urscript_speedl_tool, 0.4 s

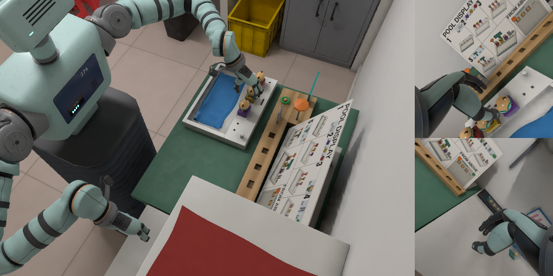R -249 905 244, 0 100 0, 90 0 -44, 24, tips 12 21 104, 18 58 105, 4 58 105. L 73 917 711, -6 100 1, -90 -6 44, 48, tips 13 -9 105, 18 -70 105, 3 -70 105. Base. Camera 1056, -6 86 51, 100 6 0

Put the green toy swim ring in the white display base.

speedl(in_tool([0.000, 0.000, 0.000, 0.00, 0.00, 0.00]), a=5) # right
rq_move(176) # right
set_thumb([0.000, 0.000, 0.000]) # right
set_index([0.000, 0.000, 0.000]) # right
set_middle([0.000, 0.000, 0.000]) # right
speedl(in_tool([-0.115, -0.119, 0.012, 0.05, -0.02, -0.02]), a=5) # left
rq_move(101) # left
set_thumb([0.000, 0.000, 0.000]) # left
set_index([0.000, 0.000, 0.000]) # left
set_middle([0.000, 0.000, 0.000]) # left
set_base([0.000, 0.000, 0.000])
